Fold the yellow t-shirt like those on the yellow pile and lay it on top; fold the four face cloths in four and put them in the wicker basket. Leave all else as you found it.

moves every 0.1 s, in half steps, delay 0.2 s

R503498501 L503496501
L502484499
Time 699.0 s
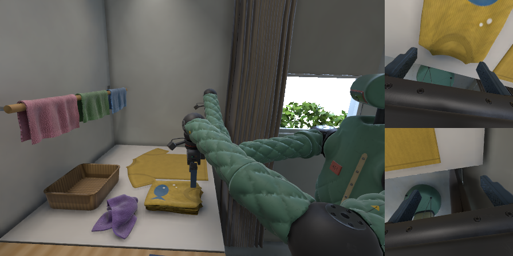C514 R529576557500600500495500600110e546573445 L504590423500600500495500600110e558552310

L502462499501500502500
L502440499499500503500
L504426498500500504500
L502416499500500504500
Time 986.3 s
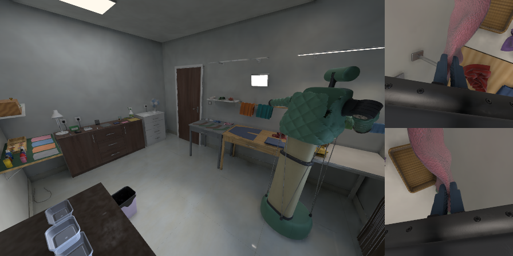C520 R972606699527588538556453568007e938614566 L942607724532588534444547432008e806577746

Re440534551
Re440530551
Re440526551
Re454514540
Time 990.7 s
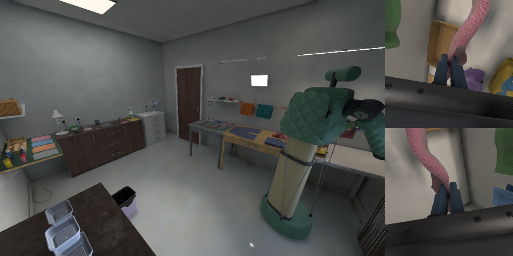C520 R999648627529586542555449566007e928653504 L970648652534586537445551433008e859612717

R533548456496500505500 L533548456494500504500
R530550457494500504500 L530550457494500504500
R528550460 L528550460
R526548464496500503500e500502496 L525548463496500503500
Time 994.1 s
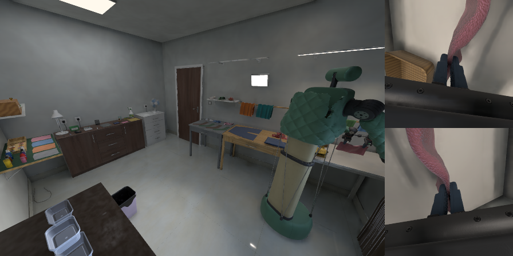C520 R999690601521592532559462571007e924655488 L990690626527593527441538429008e876631689

R489524486504500495500 L484524488504500495500
R488524483507500495500e478516494 L485524486506500496500
R485526481507500495500 L483526485507500495500
R485524481507500495500 L482526482507500495500
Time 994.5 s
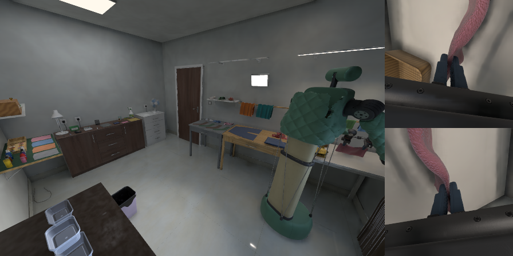C520 R999694599524591534558458570007e921657485 L987694624529591530442542430008e874633689

R484524479508500493500 L480526481508500493500
R481526475509500491500 L479526479509500491500
R476526475511500492500 L476526475511500492500e505514480
R476524475511500492500 L477524473511500492500
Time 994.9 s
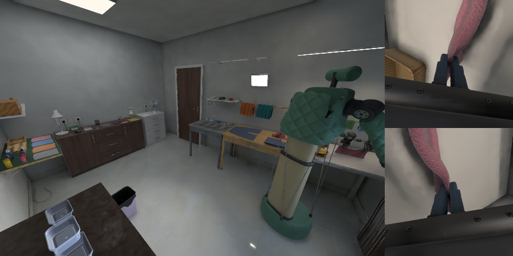C520 R999701594528587540555451567007e913662478 L984701620534587535445549433008e873637685

R475524473511500490500 L475524473511500492500
R475522474511500490500 L475524474511500492500
R473524474511500490500 L474522472511500490500
R474522472511500492500 L474522472511500492500
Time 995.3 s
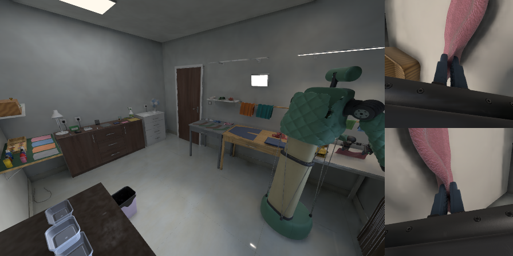C520 R999706589533583546553444564007e907665472 L980706615538583541447556436007e873639683

R474522472511500492500 L474522472509502491500
R475522473511500492500 L475520473509500491500
R475520474509500491500 L473520474510500494500
R475518473509500491500e465510481 L474520472510500494500
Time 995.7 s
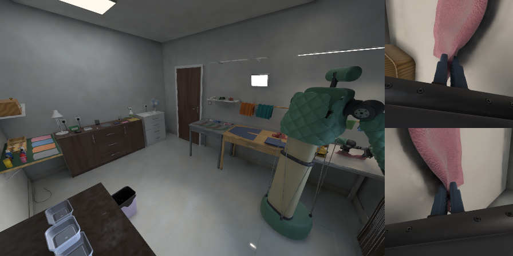C520 R999711583538577552549436559007e898668463 L975711609543577547451564441007e872643679

R475516474508500493500e467508482 L475518474508500493500
R475514474508500493500 L476514475508500493500
R476510475508500493500 L476510475508500493500
R476510475507500495500 L476510475507500495500e507510477
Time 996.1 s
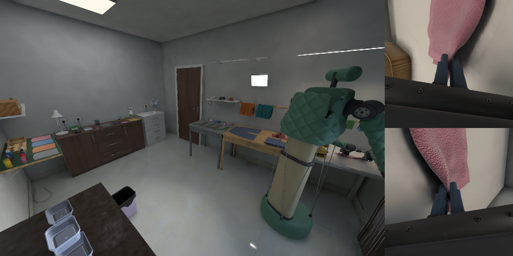C520 R999716577542571557545430555007e889670457 L970716603547571552454570445006e871647674

R479506479506500496500 L477508478504500495500e508506479
R480506481504500495500 L481506480504500495500
R482504482504500495500 L482504482504500497500
R483502485 L485502486504500497500
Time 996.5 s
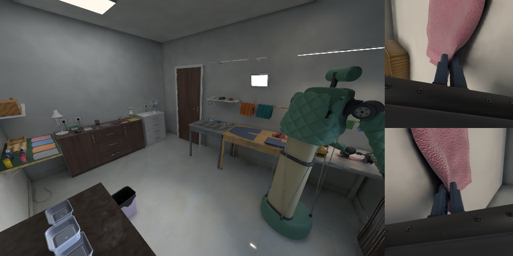C520 R997718572544567560542425551007e883670450 L966718598550567555457575449006e872649670

R491498491 L489500490
R495498497
R497498501
hold
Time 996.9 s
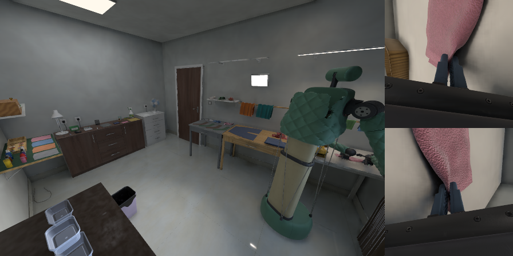C520 R995719569546565561541424550007e880670447 L963719595551564557459577450006e871651667

hold
hold
R499494502501500498505 L499494502500500500506
R500492504501500498517 L500492504500500500518
R501488507 L503488508
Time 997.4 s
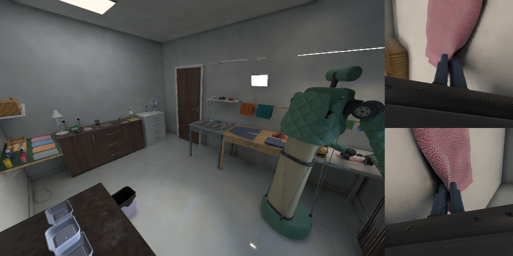C520 R995719569546565561541424550007e880670447 L963720595551564557459576450006e871651667

R503486508 L503486508
R502488505 L502490505
L499494502
R494492495 L494494495
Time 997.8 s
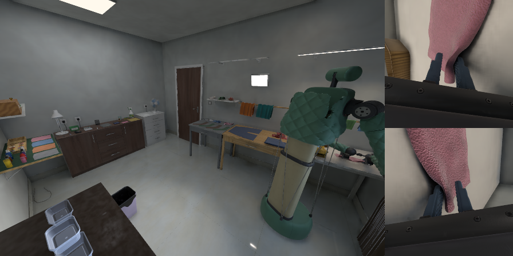C520 R995718570546564562541423550024e881670447 L964718596551565557459576450024e872650668

R488488488 L487488489
R482486482 L482486482
R480484481 L478484481
R480482481 L479484479
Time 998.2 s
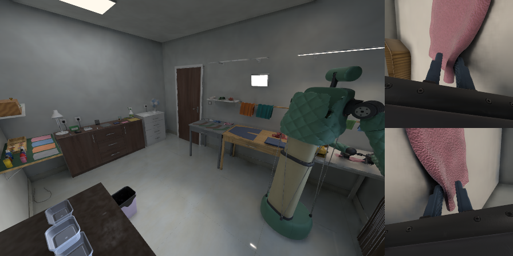C520 R994716568546564562541423549024e879669445 L963716594551565557459576450024e871650668

R481482480e492496485 L481482480
R482486482 L484484483
R485490486 L485488486
R490490493 L490492493
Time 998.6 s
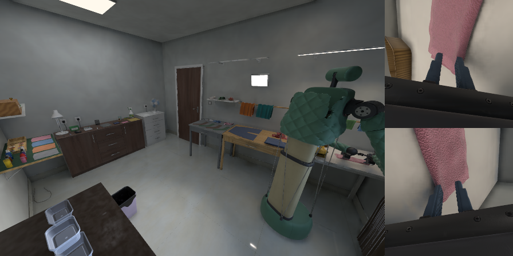C520 R990713564546564562541423550024e876668440 L959713590551564557459576450024e871651666

R495494497
hold
hold
R493478497503500499505 L499494502496496498500
